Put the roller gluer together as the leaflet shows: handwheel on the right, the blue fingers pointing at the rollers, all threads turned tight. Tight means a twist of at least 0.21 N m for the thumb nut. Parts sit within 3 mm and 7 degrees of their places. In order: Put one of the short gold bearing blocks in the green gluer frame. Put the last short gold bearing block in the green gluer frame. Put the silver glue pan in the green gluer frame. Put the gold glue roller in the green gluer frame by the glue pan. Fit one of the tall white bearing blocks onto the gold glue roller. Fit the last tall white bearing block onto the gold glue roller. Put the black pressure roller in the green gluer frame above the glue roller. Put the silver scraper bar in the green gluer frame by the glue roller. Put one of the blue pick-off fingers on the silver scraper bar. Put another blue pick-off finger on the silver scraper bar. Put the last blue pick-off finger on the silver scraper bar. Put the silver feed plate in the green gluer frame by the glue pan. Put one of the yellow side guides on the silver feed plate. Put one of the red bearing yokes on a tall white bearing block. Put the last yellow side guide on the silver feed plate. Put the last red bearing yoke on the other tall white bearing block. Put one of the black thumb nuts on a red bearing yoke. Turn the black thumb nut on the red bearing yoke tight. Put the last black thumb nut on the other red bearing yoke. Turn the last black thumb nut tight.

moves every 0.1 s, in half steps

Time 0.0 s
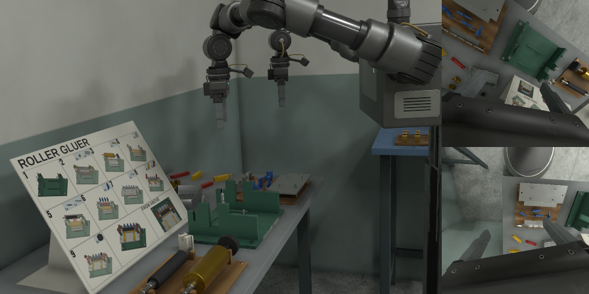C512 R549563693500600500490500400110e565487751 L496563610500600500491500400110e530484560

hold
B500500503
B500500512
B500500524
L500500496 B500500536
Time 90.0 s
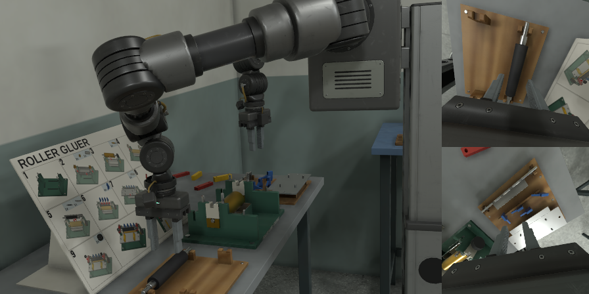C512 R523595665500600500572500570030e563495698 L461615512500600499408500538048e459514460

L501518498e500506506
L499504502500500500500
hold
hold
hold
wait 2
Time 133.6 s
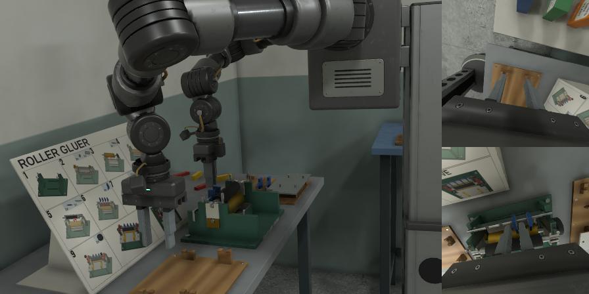C512 R485603601500600500540500592016e505507650 L463595474500600500407500538038e476496423

R520448537500524500500
R531466554500534500500
R539486568500544500500e538486563
R545498579500552500500
R554504590499560497500
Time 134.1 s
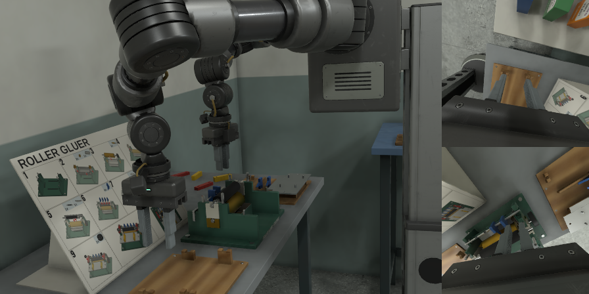C512 R495597618499600500572500569016e514501665 L463595474500600500407500538038e476496423

R559506601500568500500
R561508606500570500500
R563508607500570500500e600500582
R563508607500572500500e605498573
R560508603500570500500e610496566
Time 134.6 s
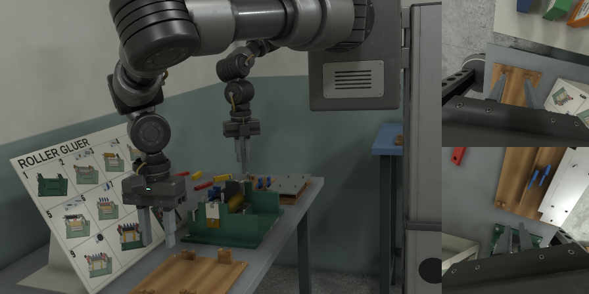C512 R512600646499600500599501510016e540502688 L463595474500600500408500538038e476496423

R554508595501564498500
R550508585501556498500
R545522574500550500500
R536538563500542500500
R526554546500530500500
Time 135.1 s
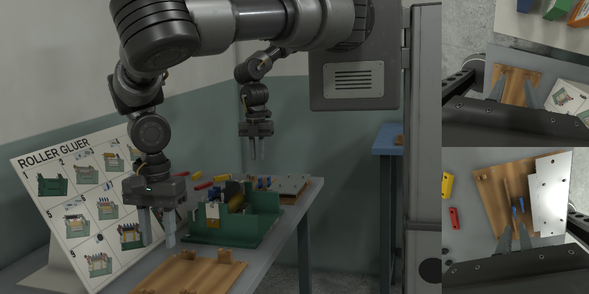C512 R524606666500600500593500463016e564504698 L463595474500600500407500538038e476496423

R514562526502518501500
R506552513
R503534503
R500516500500500500500
hold
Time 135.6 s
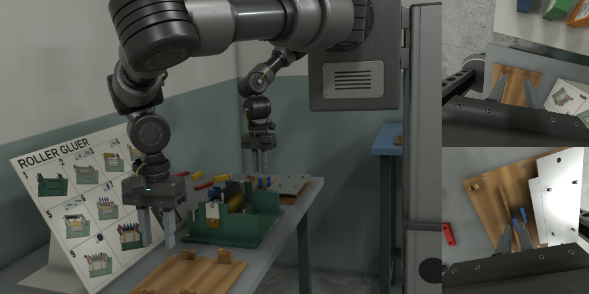C512 R525616669500600500591500458016e565510698 L463595474500600500407500538038e476496423

hold
hold
hold
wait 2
R500512500
R499524502
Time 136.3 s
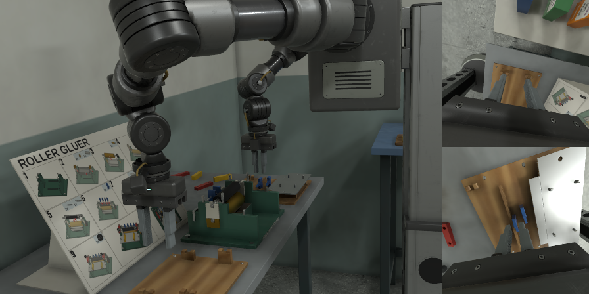C512 R525618669500600500591500459016e565511698 L463595474500600500407500538038e476496423

R499532502
R497534501e486516493
R500530500e488514493
R500520500e494506498
R502510501e498502499
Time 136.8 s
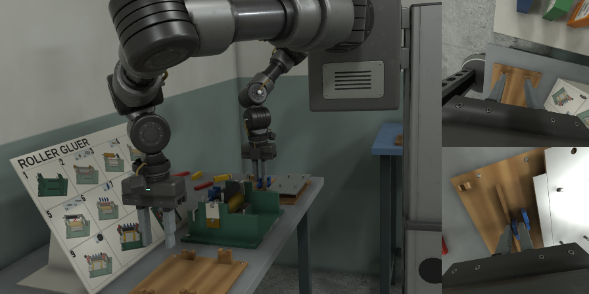C512 R525625669500600500591500458016e562514696 L463595474500600500407500538038e476496423

R500502500e502502501
hold
hold
hold
R500500500500502500484
hold
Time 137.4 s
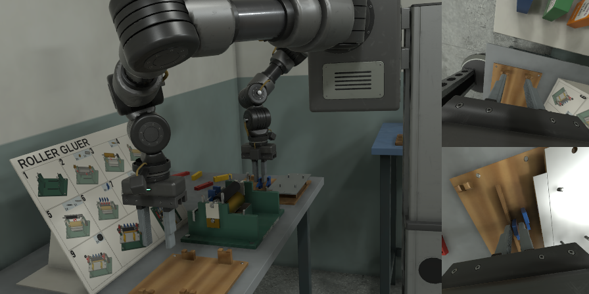C512 R525625669500600500591500458010e562515696 L463595474500600500407500538038e476496423

hold
hold
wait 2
R500480500
R500458500
R500434500
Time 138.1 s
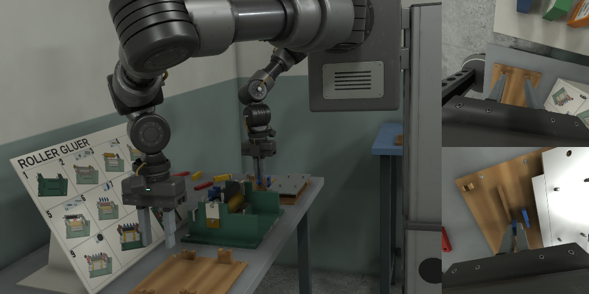C512 R525621669500600500591501458007e564512697 L463595474500600500407500538038e476496423

R501414498498498499500
R495404490498494499500
R489406479501488498500e492448504
R476420457501474498500
R464440437501462498500
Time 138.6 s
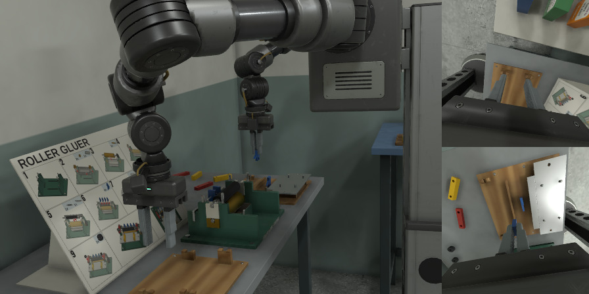C512 R522597665499600500594501467007e564500699 L463595474500600500407500538038e476496423

R453464419501452498500
R448484410500446500500
R443496400500440500500
R441500390498436499500e381498430
R439502388498434499500
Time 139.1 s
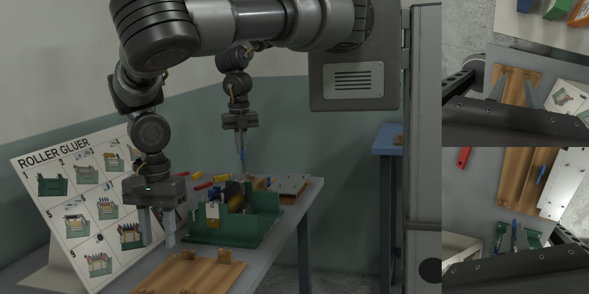C512 R508593640500600500598500519007e536499686 L463595474500600500407500538038e476496423

R439500390500434500500
R438500385499432502500
R441500390499434502500
R442500393500436500500e421498398
R444502398500440500500e431492398
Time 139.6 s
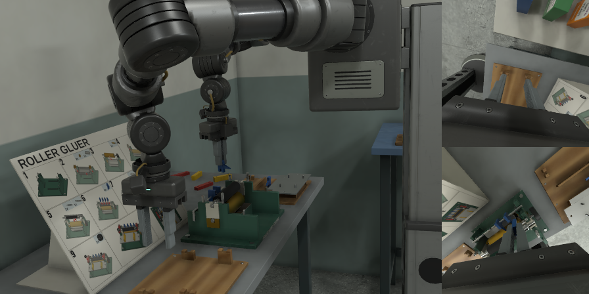C512 R491593610500600500569499572007e511499661 L463595474500600500407500538038e476496423

R451506414499450502500
R462514430497460501500
R474534450497470501500
R480550467499478502500
R489548483500488500500
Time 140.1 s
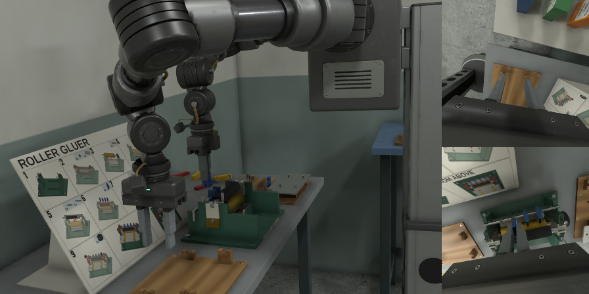C512 R482600593500600500539500592007e501503643 L463595474500600500407500538038e476496423

R496534494
R500518500
hold
hold
hold
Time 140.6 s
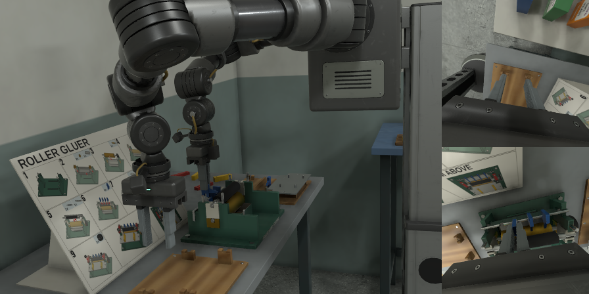C512 R481605592501600500538500593007e501507641 L463595474500600500407500538038e476496423

hold
R500500500
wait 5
R503502499
R504506500501500503500
R504508500
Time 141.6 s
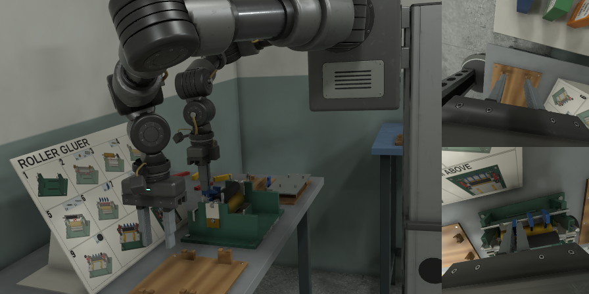C512 R481605592500600500538500592007e501507641 L463595474500600500407500538038e476496423

R503510499499500502500
R501512498
R500512500
R502510501
R501510503
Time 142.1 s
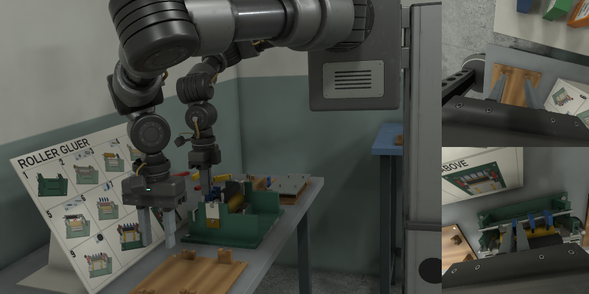C512 R482608592499600500538501592007e501510641 L463595474500600500407500538038e476496423

R500512500
R500512500
R500512500
R500510500
R500508500
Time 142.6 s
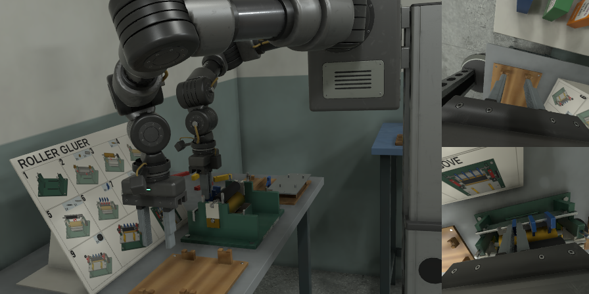C512 R482611592499600500538500593007e501512641 L463595474500600500407500538038e476496423

R500504500
hold
hold
R500502500500500500510
R500502500500500500509
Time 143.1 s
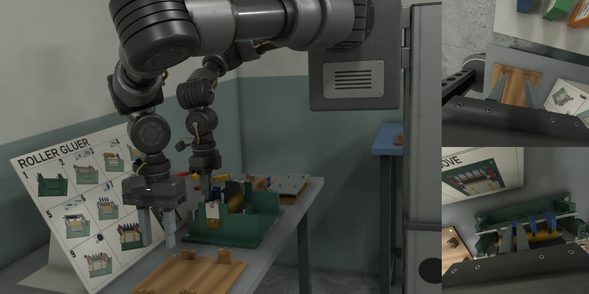C512 R482612592499600500538500593007e501512641 L463595474500600500407500538038e476496423

hold
hold
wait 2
R500482500
R501462503
R505444508500504500500
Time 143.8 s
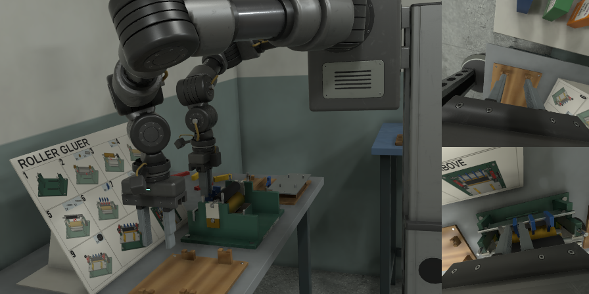C512 R482609592499600500538501592016e501510642 L463595474500600500407500538038e476496423

R513438518500510500500
R523448534500518500500e513458541
R533466555501528498503
R543486569501536498500
R550498578500542500500
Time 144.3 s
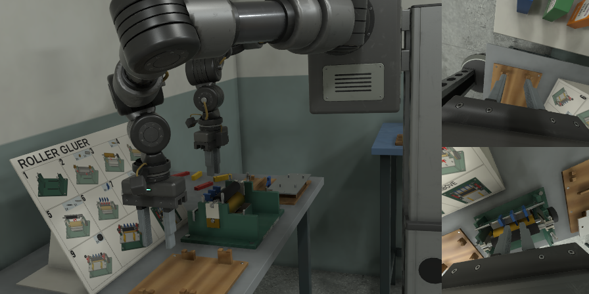C512 R489597603499600500556500583019e506501654 L463595474500600500407500538038e477497423

R559506593500550500500
R565506601501554498500
R568508604501556498500e581498596
R567508606500556500500
R566506604500556500500
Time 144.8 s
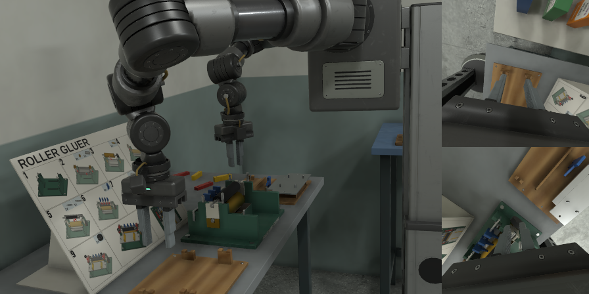C512 R504598626499600501586501550019e527502679 L463595474500600500407500538038e476496423

R568506604501558498500
R566504604500556500500
R565506601500554500500
R562506596500552500500e616496550
R555508587500548500500e604494537
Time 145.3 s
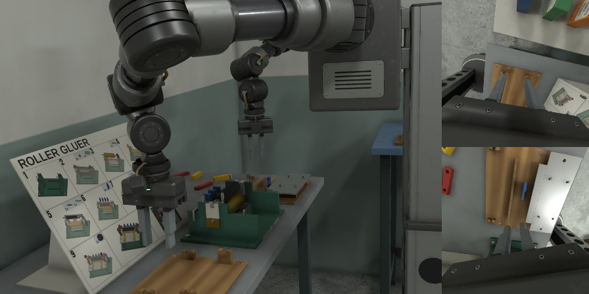C512 R523600656499600501600501496019e558503697 L463595474500600500407500538038e476496423

R547520575500542500500e585502523
R539536561500534500500e563510513
R528554545501524498500
R517562528500514500500
R506552513500506500500
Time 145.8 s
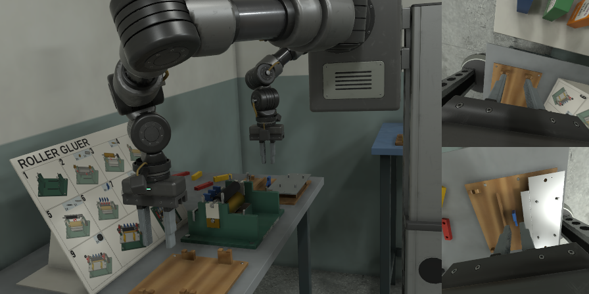C512 R533611671500600500595500468019e573506700 L463595474500600500407500538038e476496423

R502536505
R500518500
hold
hold
hold
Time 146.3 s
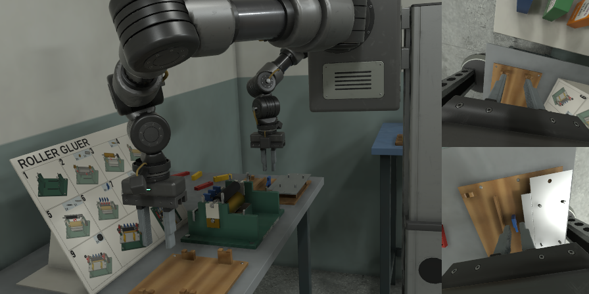C512 R533616671500600500595500468019e572509700 L463595474500600500407500538038e476496423

hold
hold
hold
R498510499
R496522500499500502500
R497532501
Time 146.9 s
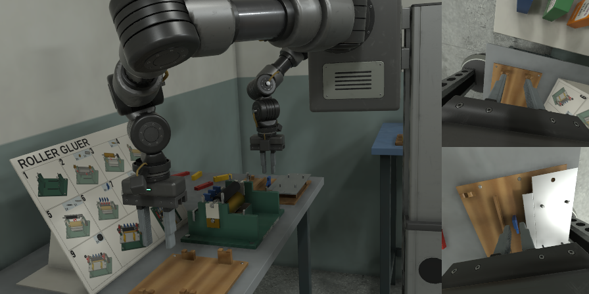C512 R533619672500600500595500468019e572510699 L463595474500600500407500538038e476496423

R497536501
R497530501
R500520500
hold
hold
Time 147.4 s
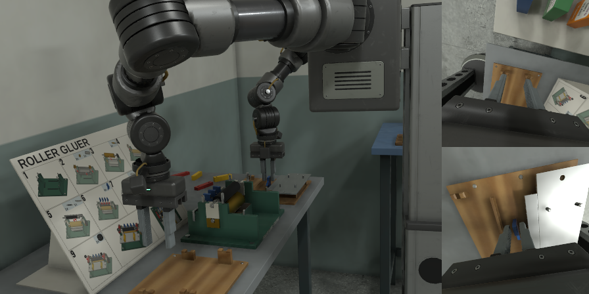C512 R533625672499600500595501468019e570514698 L463595474500600500407500538038e476496423

R500500500
R500500500500500500481
hold
hold
hold
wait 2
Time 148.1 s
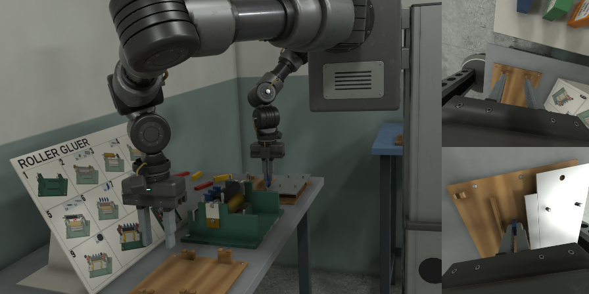C512 R532625672499600500595501468007e570514698 L463595474500600500407500538038e476496423

hold
hold
R500480500
R500458500
R500432500
R499414497e516454508
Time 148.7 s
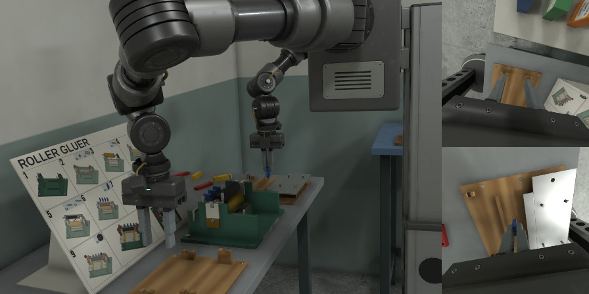C512 R532614672499600500595501468007e573509700 L463595474500600500407500538038e476496423

R495404490499496497500e512450509
R489406479499488497500e497456503
R476420457501478498500e465466496
R462442437501470498500e432474488
R450468422501462498500e406484478
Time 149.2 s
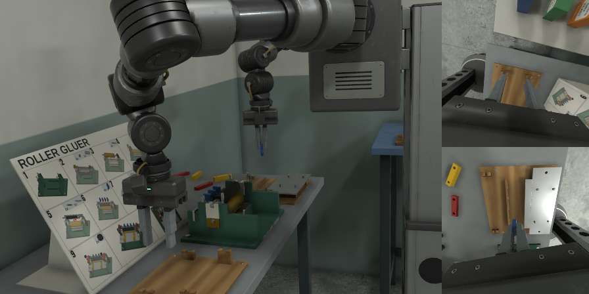C512 R526594661500600500599500485007e568499700 L463595474500600500407500538038e476496423

R444486411500456500500e391494466
R438496398500452500500e377502452
R435498393498448499500e373502435
R434498390498446499500
R434500390500446500500
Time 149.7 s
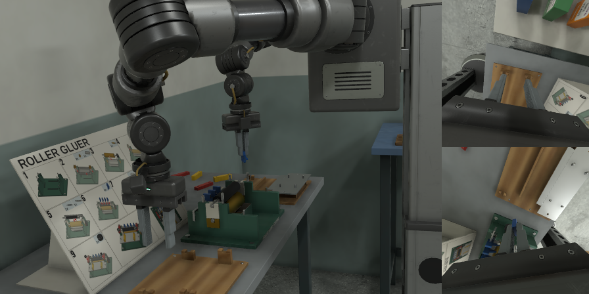C512 R509593634500600500595500532007e535498686 L463595474500600500407500538038e476496423

R432500389499446502500
R432500389499446502500
R433500388500446500500e411498396
R434500390500448500500e422496394
R437500395497450501500e435496399
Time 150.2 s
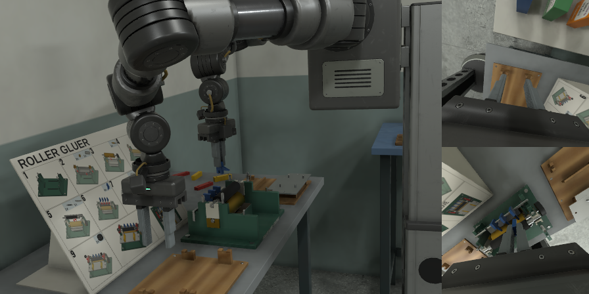C512 R490593604501600500568500573007e509499659 L463595474500600500408500538038e476496423

R441502401497452501500
R448504417499458502500
R459512432499466502500
R471534451500474500500
R478550466500482500500
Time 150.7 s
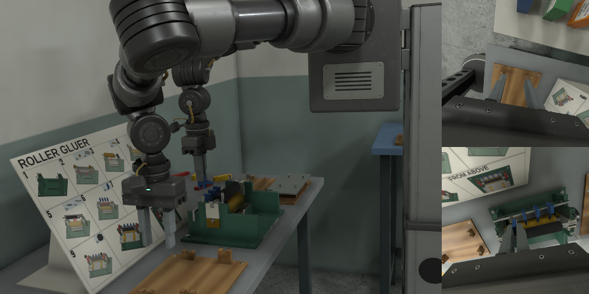C512 R479598585501600500540500592007e499501637 L463595474500600500407500538038e476496423

R487548482499492502500
R496536494499498502500
R502518501
R501506503
hold
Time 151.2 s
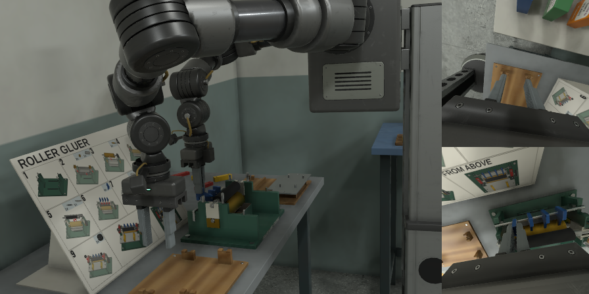C512 R478604584500600500538500592007e498507633 L463595474500600500407500538038e476496423

R500500500
hold
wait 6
R502502501
R504506500501500503500
R505508498
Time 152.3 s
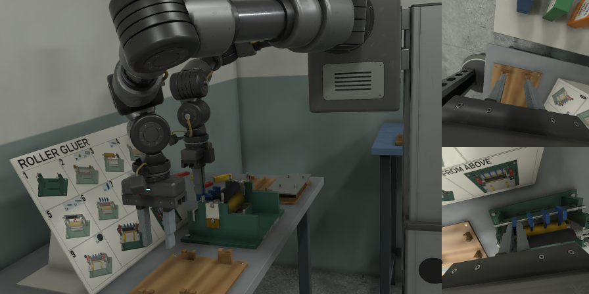C512 R478605584499600500538500592007e498508633 L463595474500600500407500538038e476496423

R503510499
R502512501
R502512501
R500510500
R500510500
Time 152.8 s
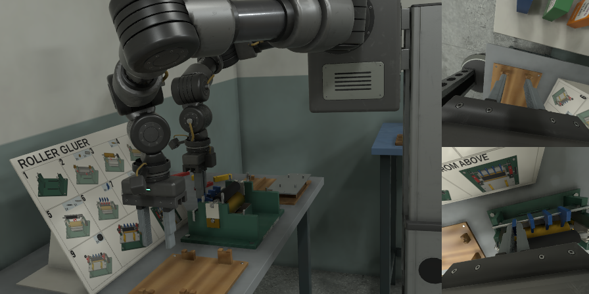C512 R478608583499600500538500592007e498510633 L463595474500600500407500538038e476496423

R500512500
R500512500
R502512501
R502512501
R500510500
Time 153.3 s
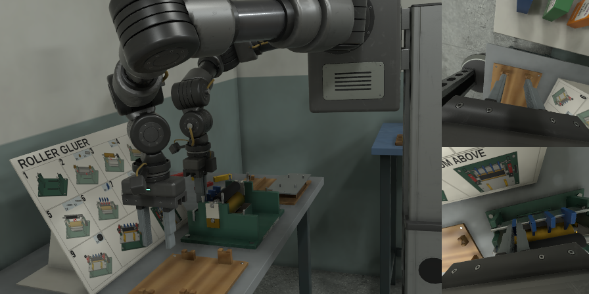C512 R478611583499600500538500592007e499512632 L463595474500600500407500538038e476496423

hold
R500502500
hold
hold
R500500500
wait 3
R500500500500500500510
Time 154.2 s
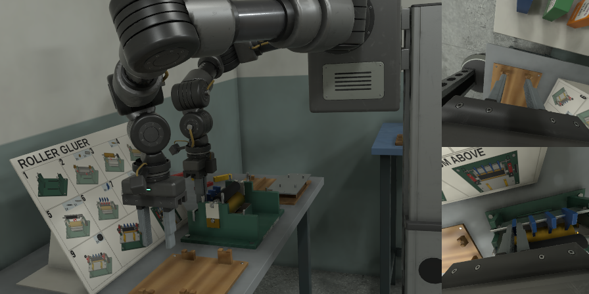C512 R478612583499600500538500592007e499512632 L463595474500600500407500538038e476496423

R500500500500500500509
hold
hold
hold
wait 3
R500484500
